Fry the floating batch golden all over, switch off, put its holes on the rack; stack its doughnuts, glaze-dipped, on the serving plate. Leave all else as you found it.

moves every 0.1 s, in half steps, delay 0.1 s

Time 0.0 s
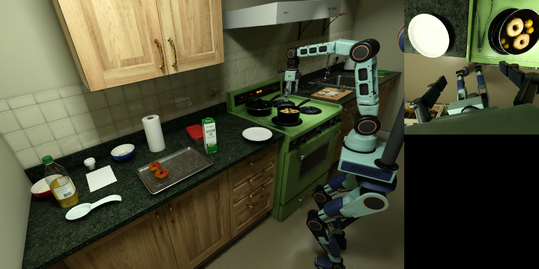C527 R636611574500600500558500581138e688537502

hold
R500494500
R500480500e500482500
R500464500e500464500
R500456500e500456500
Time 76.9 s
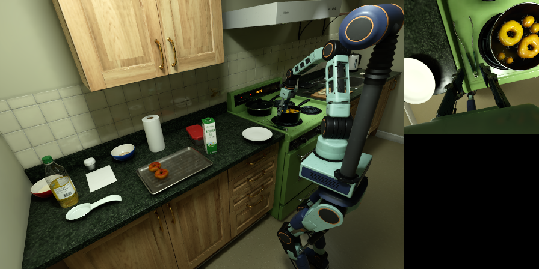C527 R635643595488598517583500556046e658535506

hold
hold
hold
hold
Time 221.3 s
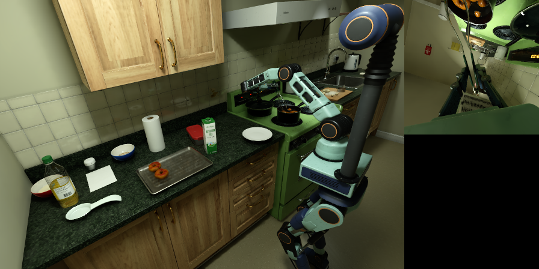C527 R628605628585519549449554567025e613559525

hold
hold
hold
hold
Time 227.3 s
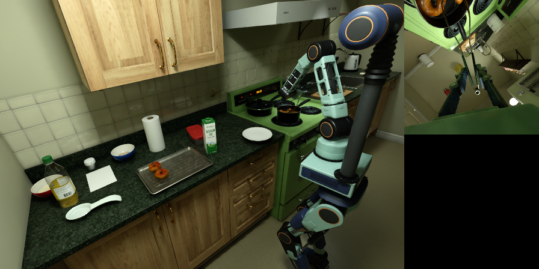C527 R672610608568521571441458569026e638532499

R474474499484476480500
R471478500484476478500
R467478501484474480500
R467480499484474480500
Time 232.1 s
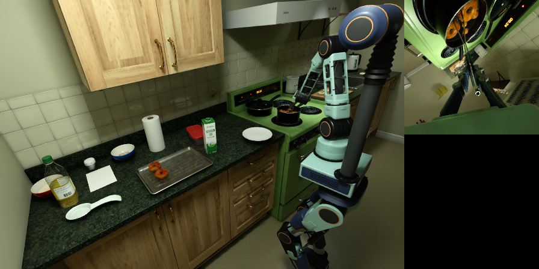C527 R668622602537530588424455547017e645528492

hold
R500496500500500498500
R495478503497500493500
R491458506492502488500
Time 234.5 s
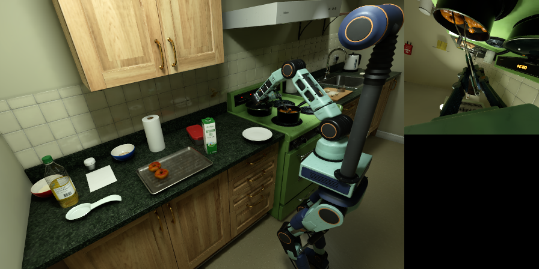C527 R637626627574520564437555555017e616555523

hold
hold
hold
hold
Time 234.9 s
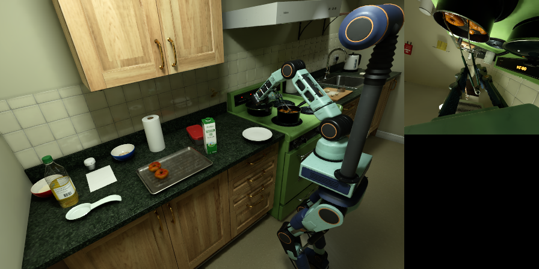C527 R637626627574521564437555555029e616555523

hold
hold
R490482508
R482462517
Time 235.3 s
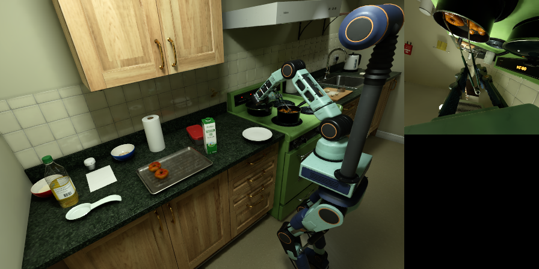C527 R636625627574521564437555555029e616555522

R477448520
R475444521
R468436518504500509500e508486491
R463428513510498519500e516476483
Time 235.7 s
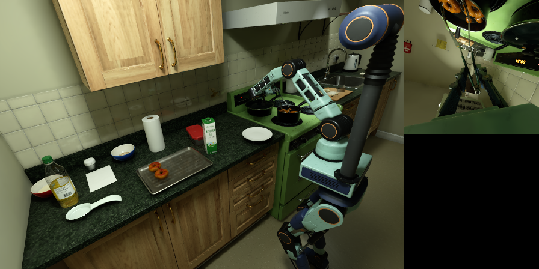C527 R630613632574523564435552556029e617553521

R464426505513496525500
R463432502514496530500
R463442500516496532500
R463458500517496534500
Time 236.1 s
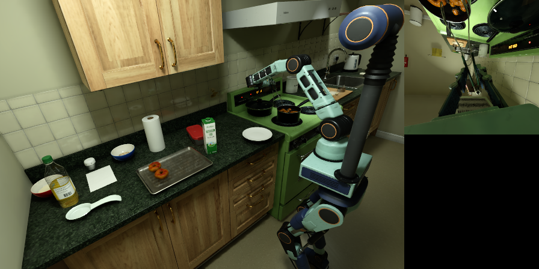C527 R622598632566531568425531558029e620546515

R465474501518496532500
R469486502514496530500
R473496501511496525500
R482498500508498518500
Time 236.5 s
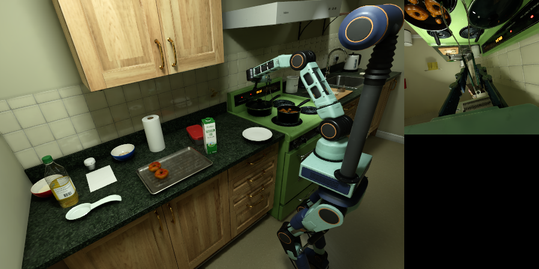C527 R615594632556537574419507558029e623542511

R490500500504500509500
hold
hold
hold
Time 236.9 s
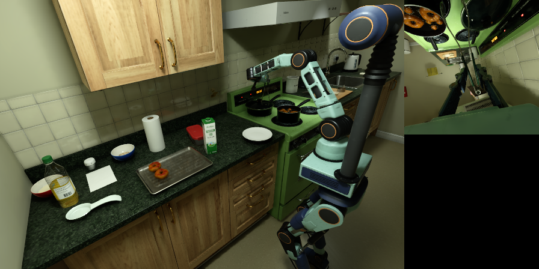C527 R614594632555538575419502558029e623542510

hold
hold
R502498500
hold
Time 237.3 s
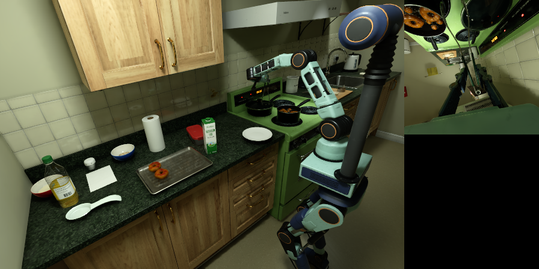C527 R614594632555538575419502558029e623542510

R502500500
hold
hold
hold
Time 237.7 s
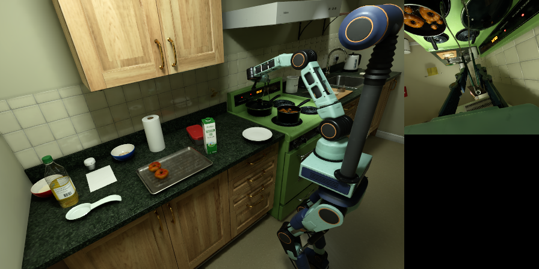C527 R614594632555538575419502558029e623542510

hold
hold
R508504500501506506485
R518508500499512514500
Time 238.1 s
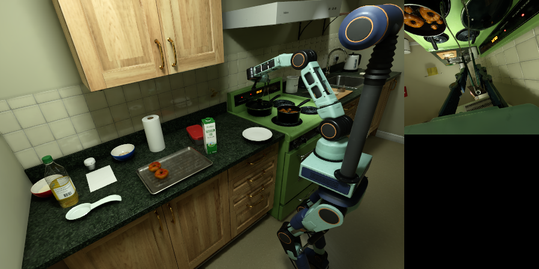C527 R615595632555539574420501560029e623542511

R529514498497518522500
R534520493499522526500
R535524489498524528500
R534528485498526530500
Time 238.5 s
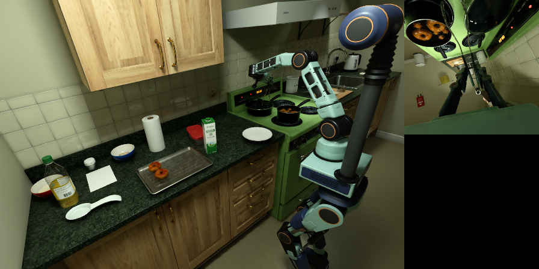C527 R622599631557551564431488572019e625542513

R532528482498526530500
R531530478498526528500
R528532475498526528500
R528534473498526528500
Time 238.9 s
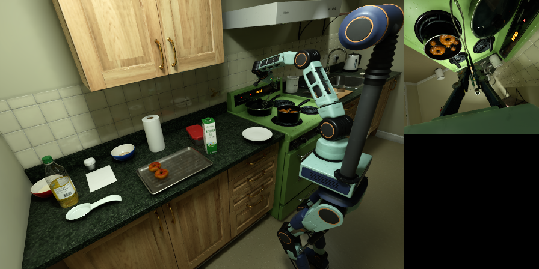C527 R628606627556565552451475584017e629542514

R525536470498526528500
R523538466498526530500
R521540466498526528500
R520540465500526529500
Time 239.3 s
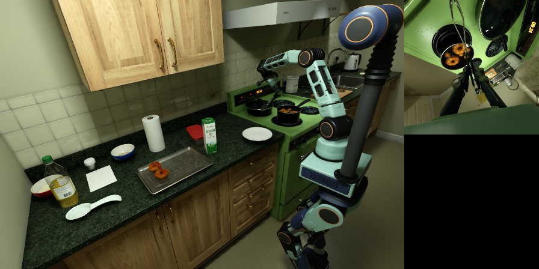C527 R634614620549577541474468591017e634540513

R516542464500528529500
R514542464498528528500
R512544464499526526500
R510546463501526527500
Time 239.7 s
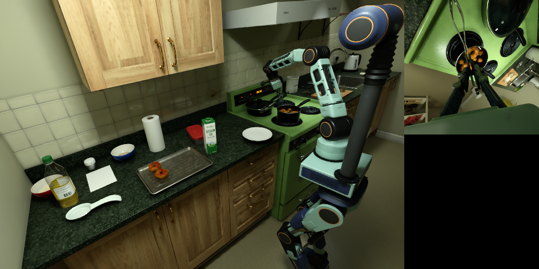C527 R637624612539586531501466594017e638538511

R508544463500528529500e528492492
R505544466498528528500e527494496
R503546468499528526500e521494496
R498546469499528526500
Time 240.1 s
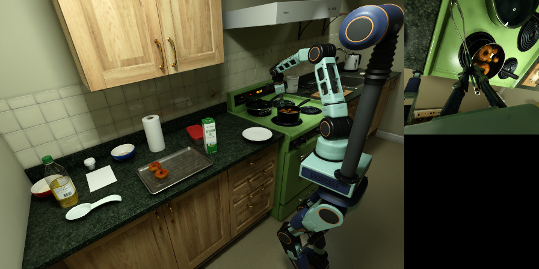C527 R638634604526593524528469591017e644536509

R498544471501528527500
R496544473501528527500
R493544476499528526500
R492542480499528526500
